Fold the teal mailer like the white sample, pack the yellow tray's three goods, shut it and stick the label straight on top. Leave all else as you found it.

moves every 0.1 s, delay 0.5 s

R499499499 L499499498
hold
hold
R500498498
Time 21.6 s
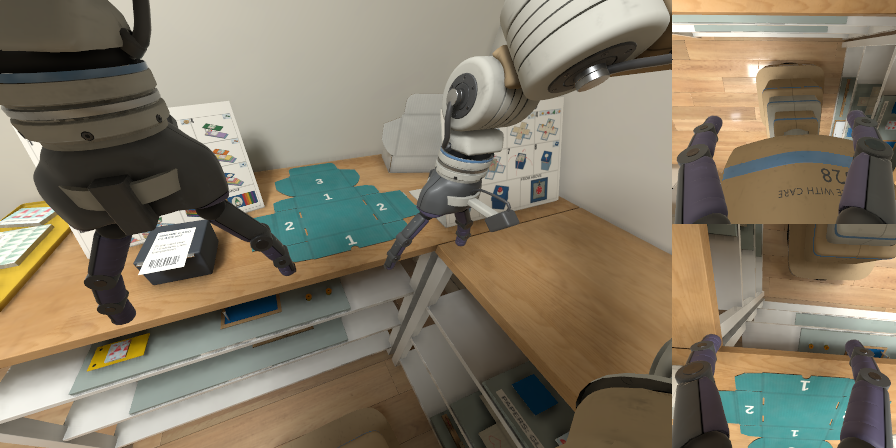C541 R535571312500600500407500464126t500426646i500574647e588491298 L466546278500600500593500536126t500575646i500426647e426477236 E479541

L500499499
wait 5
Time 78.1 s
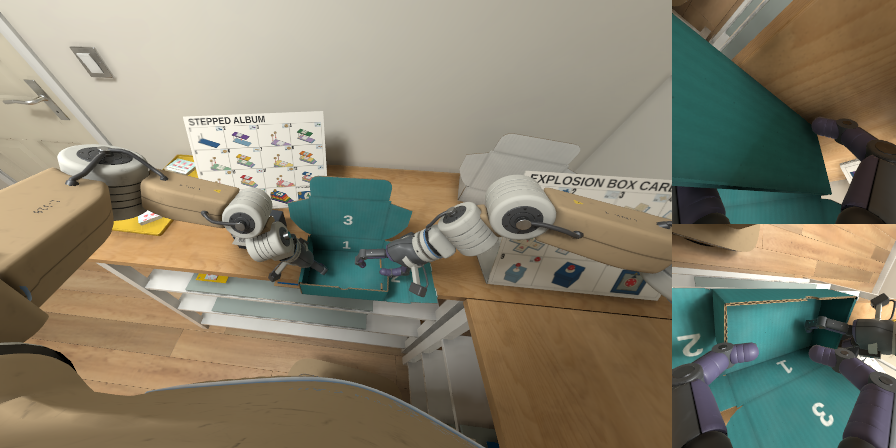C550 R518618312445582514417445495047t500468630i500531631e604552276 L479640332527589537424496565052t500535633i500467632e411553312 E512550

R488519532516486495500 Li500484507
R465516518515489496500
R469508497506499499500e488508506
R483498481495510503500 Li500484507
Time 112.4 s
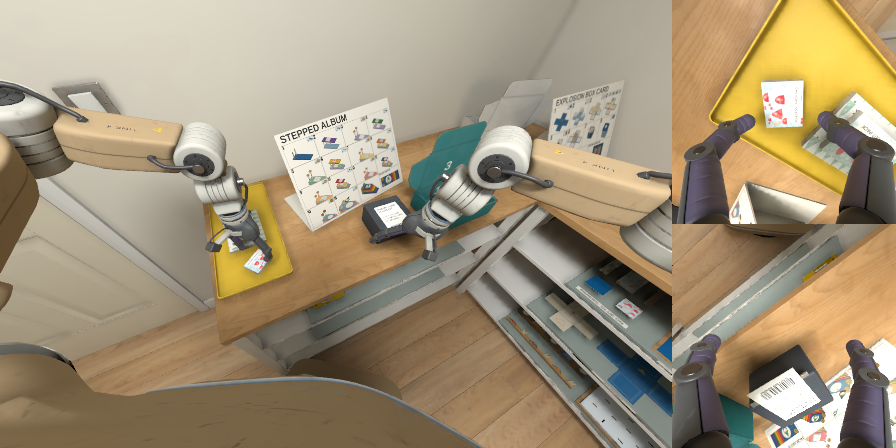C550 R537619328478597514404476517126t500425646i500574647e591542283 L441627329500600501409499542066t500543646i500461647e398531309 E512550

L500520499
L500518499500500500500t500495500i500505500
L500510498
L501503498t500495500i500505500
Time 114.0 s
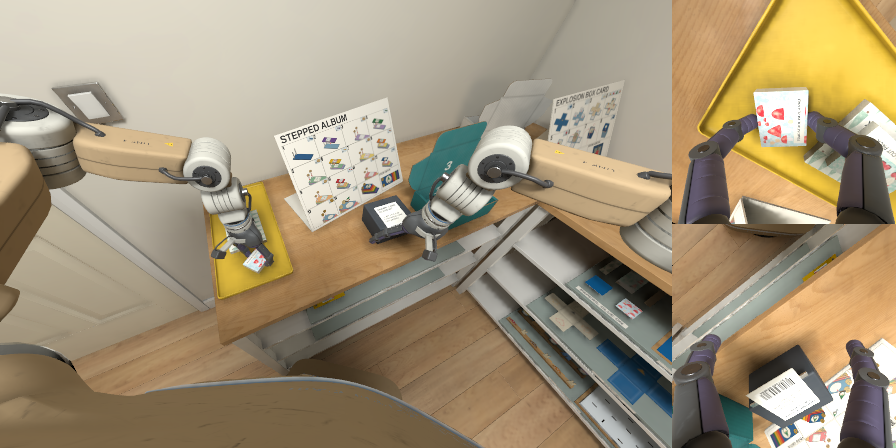C550 R537619327478597514404476517126t500425646i500574647e592542283 L441633328500600500409500542048t500531647i500466647e399536309 E512550

L475498540500462501500
L481498529501464501500
L490498514502478501500
L497498504
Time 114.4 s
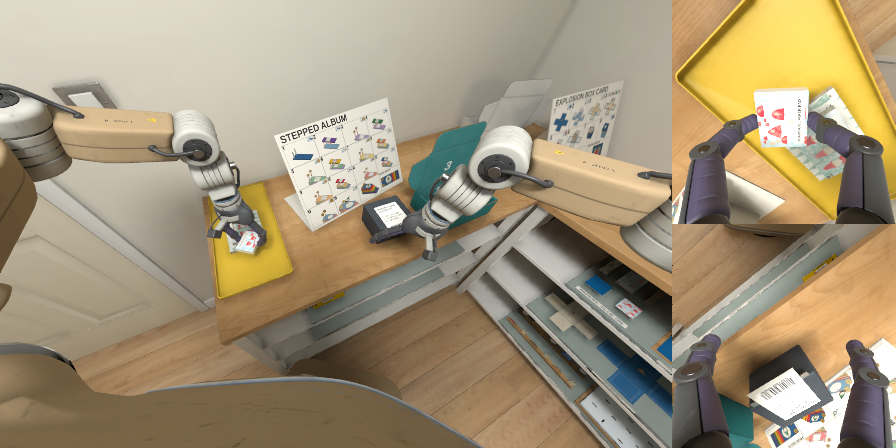C550 R537619328478597515404476517126t500425646i500574647e592542283 L433626341500600500401500512046t500530646i500468646e397532308 E512550

hold
hold
L501505498500500500500e507500503
L501511497500499500500e507505504
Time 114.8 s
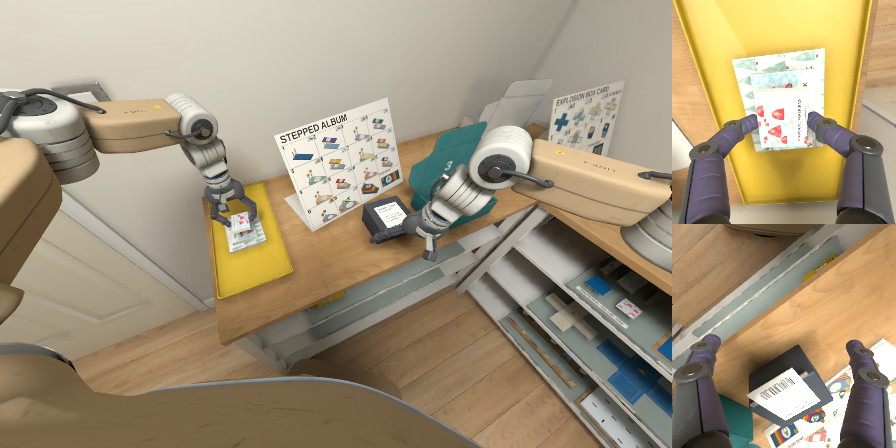C550 R537619327478597515404476517126t500425646i500574647e592542282 L423626356500600499409500459046t500530646i500468646e402535310 E512550

L501510498
L501508498t500491498i500513497
L501504498t500497499i500505499
Lt500501500i500499500
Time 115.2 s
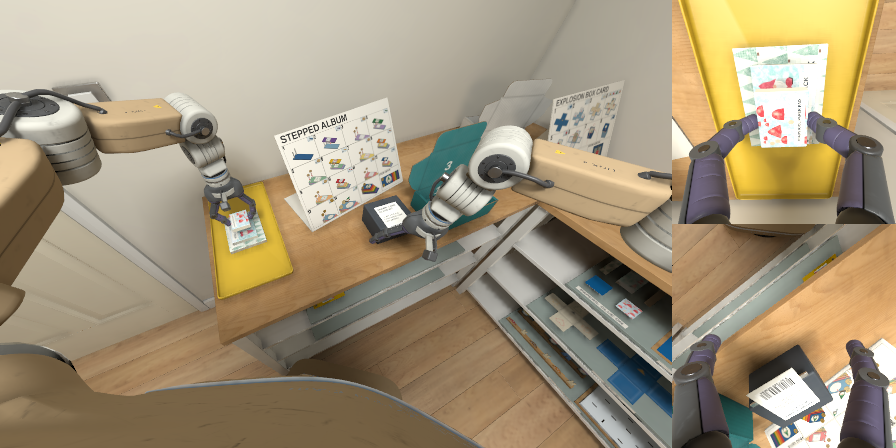C550 R537619327478597515404476517126t500425646i500574647e592542283 L423626357500600500410500457046t500530646i500468646e403536311 E512550

Lt500503500i500497500
Lt500504500i500495500
Lt500509500i500491500
Li500491501
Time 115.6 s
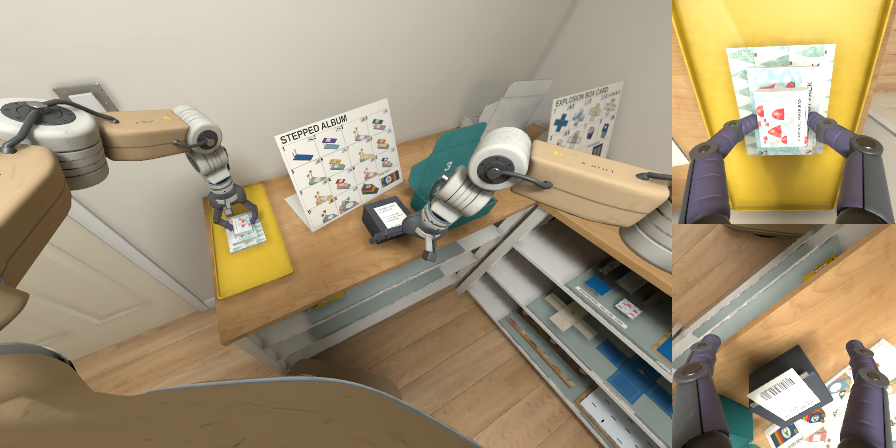C550 R537620327478597514404476517126t500425646i500574647e592543283 L423631357500600500410500456046t500530646i500468646e404538311 E512550

Lt500505500
Lt500501500i500499500
Li500502500
hold
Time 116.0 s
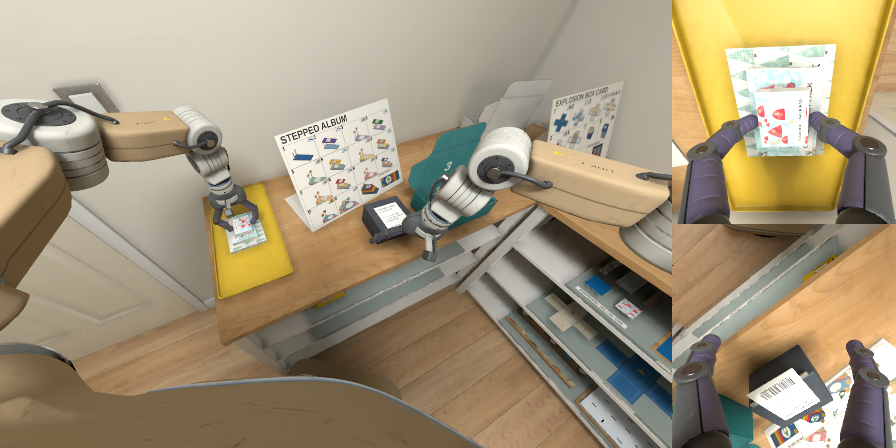C550 R537620328478597515404476517126t500425646i500574647e592542283 L423631357500600500410500456053t500534646i500465646e404538311 E512550

L500497498i500502500
L500495498
L501486498
L501479498500501500500t500506500i500494500
L501483498501508500500t500518500i500482500
L501494498502515499500t500528500i500471500
L500498498502518499500t500534495i500467496
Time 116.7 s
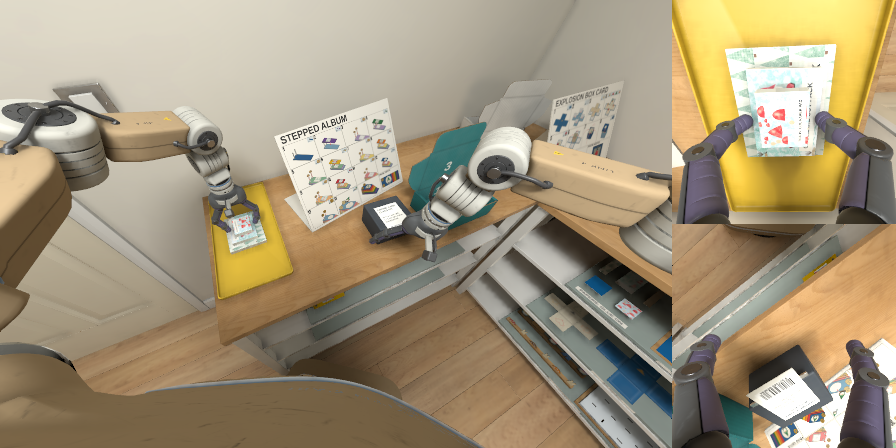C550 R537620327478597515404476517126t500425646i500574647e592542283 L423631357500600500410500456064t500541646i500460647e404538311 E512550

L500499498503519499500t500528493i500471492
L500499498503519499500
L501499498503518499500t500504498
L501499498503518499500t500501499
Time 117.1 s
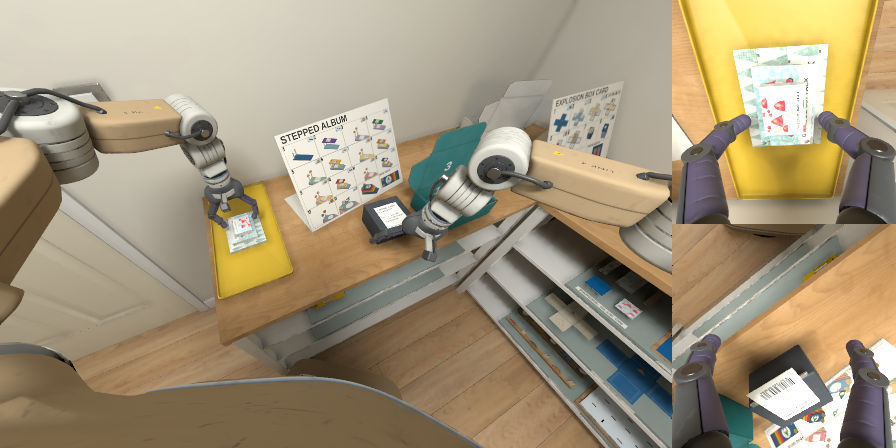C550 R537620327478597515404476517126t500425646i500574647e592542283 L423626357500600501408500461077t500548646i500454647e402535310 E512550

L500499498503519499500t500503498
L500499498502519499500t500502499
L500499498502518499500
L500499498503518499500
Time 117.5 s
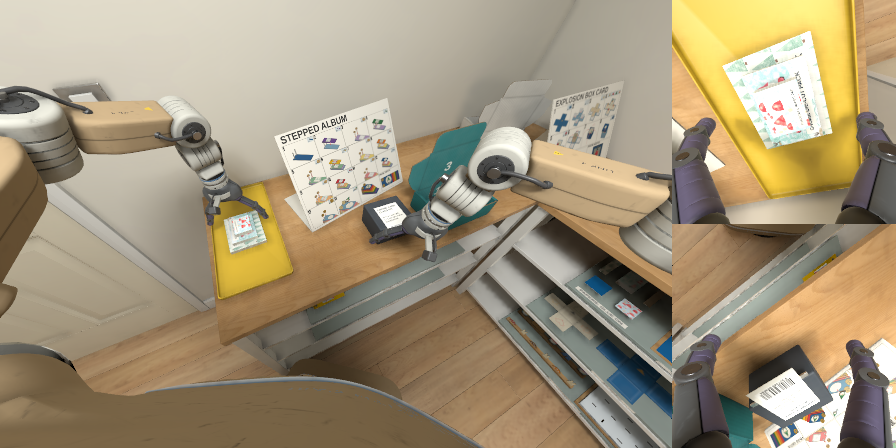C550 R537620327478597514404476517126t500425646i500574647e592542283 L423626357502600505401503488126t500584641i500418642e399534309 E512550

L501498498503518499500
L501498498503518499500e499496499
L500499499503518499500
L500499499503518499500
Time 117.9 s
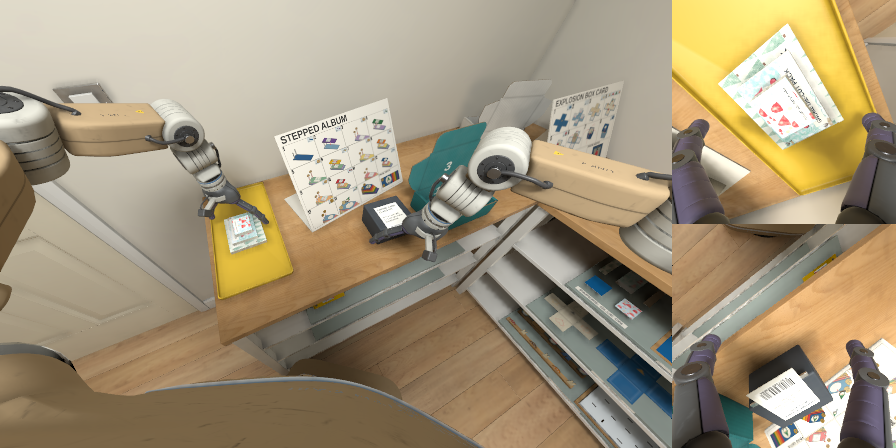C550 R537620328478597515404476517126t500425646i500574647e592542283 L423626357506600507402504517126t500587639i500415640e396533308 E512550

L500499498503519499500
L500499498503519499500
L501499498502518499500
L501498499502518499500e500504501
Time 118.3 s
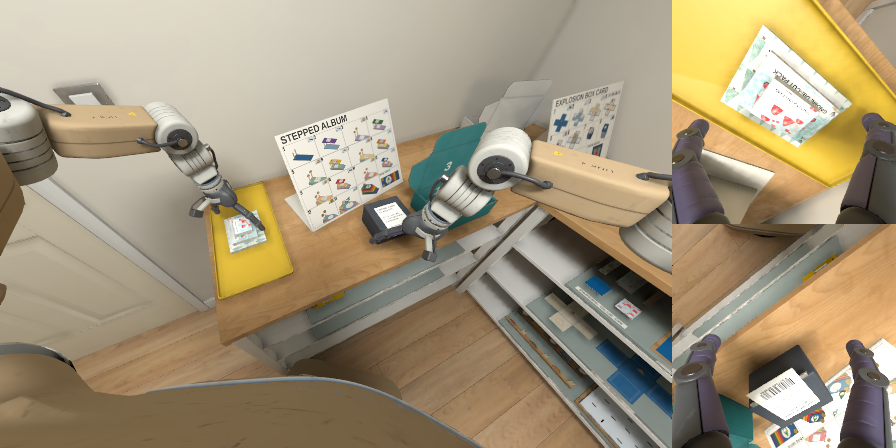C550 R537620328478597514404476517126t500425646i500574647e592543283 L423627357509599509410504544126t500586639i500415640e393532306 E512550

L500498499503519499500
L500499498503518499500
L501498499503517499500
L500498499502510500500
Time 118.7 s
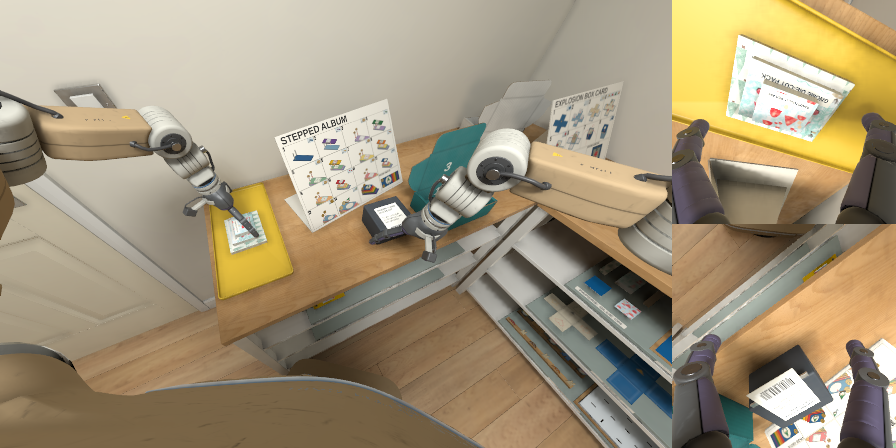C550 R537620328478597514404476517126t500425646i500574647e592543283 L423627357514599510427503568126t500586639i500415640e392532305 E512550

hold
L501499498500500500500
hold
R503499498 L501500498
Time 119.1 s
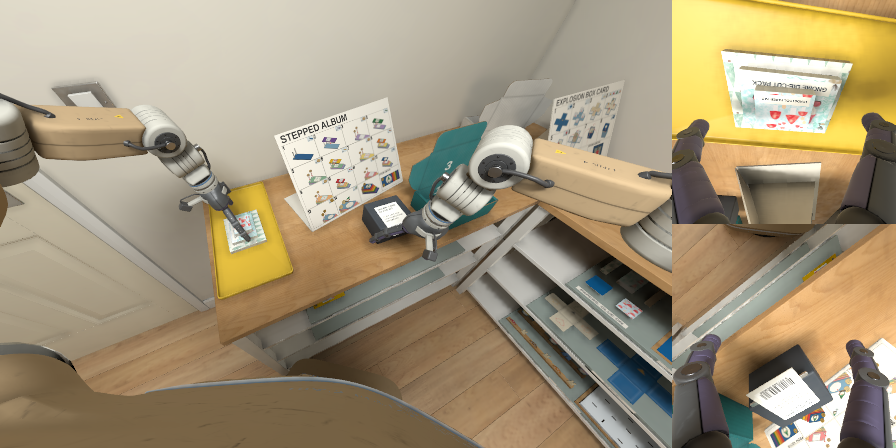C550 R537619328478597515404476517126t500425646i500574647e592542283 L423626357518598510448501586126t500586639i500415640e390531304 E512550

R516499496 L502512499
R529499494 L502524500
R536499494 L502525499
R534499494 L501519498t500493504i500504502
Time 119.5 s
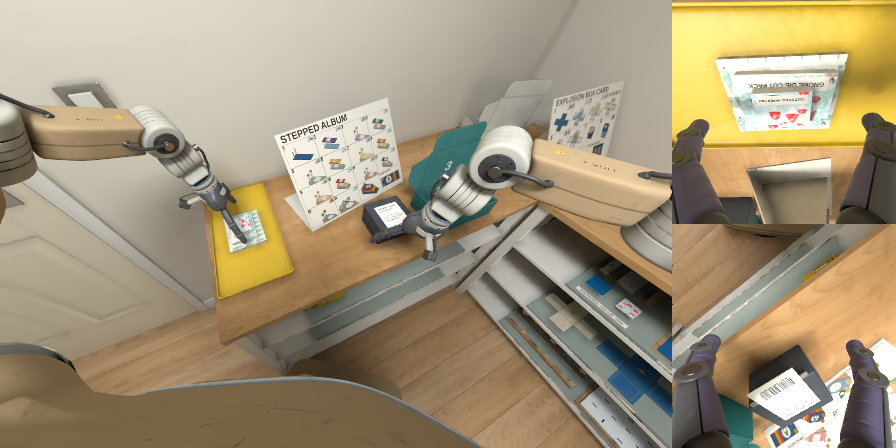C550 R537619328478597515404476517126t500425646i500574647e592542283 L423626357519598509457500590126t500586639i500415640e390531304 E512550

R521498495 L500511498
R507498497 Lt500494504i500503503
Lt500496502i500502502
Li500503502
